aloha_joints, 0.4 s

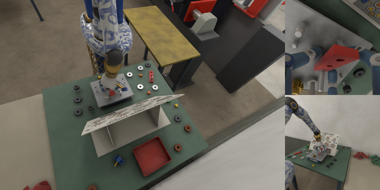R joints 9 32 -1 107 -18 39 93, 507 -127 72, 2 -21 -98, 2 -98 21, 45, tips 0 -30 146, 27 16 146, -27 16 146. Torso joints 575. Base. Camera 914 -190 725, -42 31 -85, 42 90 12
[0.153, 0.566, -0.018, 1.866, -0.308, 0.682, 1.618, 0.32, 0.000, -0.030, 0.146, 0.027, 0.016, 0.146, -0.027, 0.016, 0.146, 0.575, 0.000, 0.000, 0.000]

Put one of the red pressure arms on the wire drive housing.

[0.154, 0.547, -0.017, 1.864, -0.304, 0.702, 1.611, 0.34, 0.000, -0.034, 0.147, 0.027, 0.016, 0.147, -0.027, 0.015, 0.146, 0.575, 0.000, 0.000, 0.000]
